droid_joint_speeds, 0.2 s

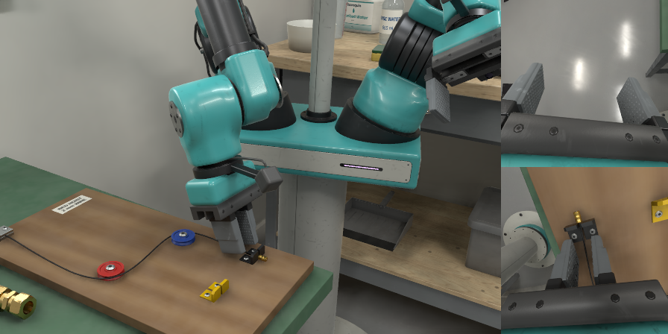R joints -21 47 115 -21 14 150, 578 -14 35, 11 30 -95, 94 -35 0, 20. L joints -7 7 134 60 -26 73, 484 276 245, 78 8 -62, -33 -79 -52, 94. Camera 1178 178 428, -88 -26 -41, -28 96 0

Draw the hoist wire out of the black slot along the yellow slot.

[0.00, 0.00, 0.00, 0.00, 0.01, 0.00, 1.00, 0.00, 0.00, 0.00, 0.00, 0.00, 0.00, 0.00]
